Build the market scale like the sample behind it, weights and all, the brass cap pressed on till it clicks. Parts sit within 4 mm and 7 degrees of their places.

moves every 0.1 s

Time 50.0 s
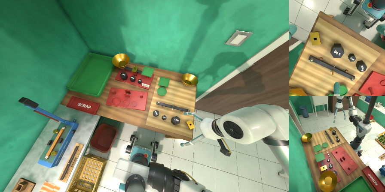C567 R561641260500600500403500525175t500404700i583548700m417548700e600582181

R499499499
hold
R499500500e503499500
Re503496500
Re503491499
Re503488499
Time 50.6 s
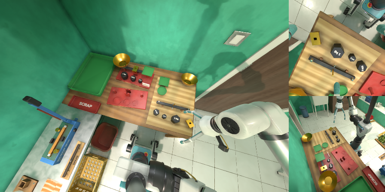C567 R562644264500600500403500525175t500404700i583548700m417548700e601584185

Re503485499
Re503483499
Re503480499
Re503478499
R498500499e503477499
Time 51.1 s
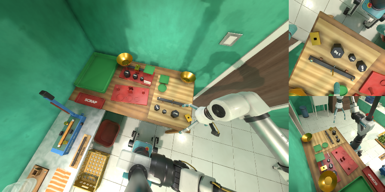C567 R565655277500600500403500525175t500404700i583548700m417548700e605586197

Re503477500
Re503477500
Re503477501
Re503478501
Re503479501
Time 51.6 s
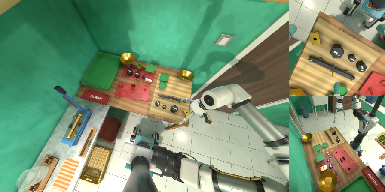C567 R568667291500600500403500525175t500404700i583548700m417548700e608587212

R499498499e503482501
Re503485501
Re503488501
hold
Re503495499
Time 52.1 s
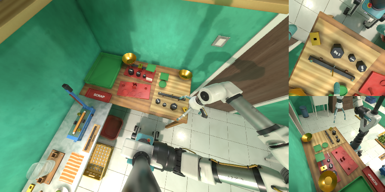C567 R570675298500600500403500525175t500404700i583548700m417548700e610587220

hold
hold
hold
hold
B500500501
B502500510
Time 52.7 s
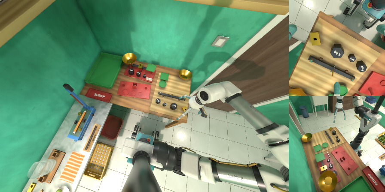C567 R570676299500600500403500525175t500404700i583548700m417548700e610587221

B504499526
B507499543
B509499556
R498498500 B511499563
B511499565
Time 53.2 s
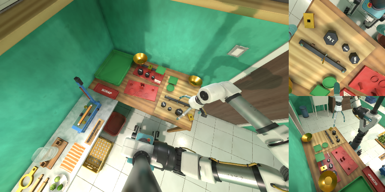C567 R570675299500600500403500525175t500404700i583548700m417548700e610587221

B510499560
B508499550
B505499534
B502500516
hold
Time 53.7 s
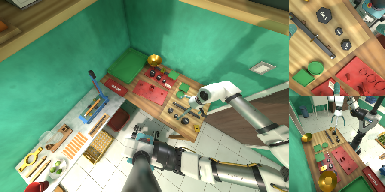C567 R570675299500600500403500525175t500404700i583548700m417548700e610587220

hold
hold
hold
hold
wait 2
R500499499
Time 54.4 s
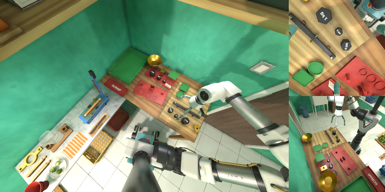C567 R570675299500600500403500525175t500404700i583548700m417548700e610587221

R502498497
R506497496501499500500
R509496494e505506486
R513496492501498500500e505507482
R516496490502498499500e505508478
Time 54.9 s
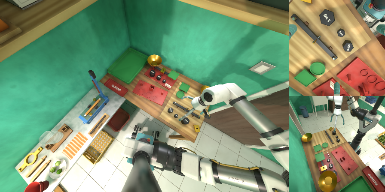C567 R574674297499600501403499523175t500404700i583548700m417548700e611588217

R518496487502497500500e507511475
R520496485502497500500e508514472
R521496484502496500500e510517470
R522497482502495500500e510520469
R523499481503494501500e510523467
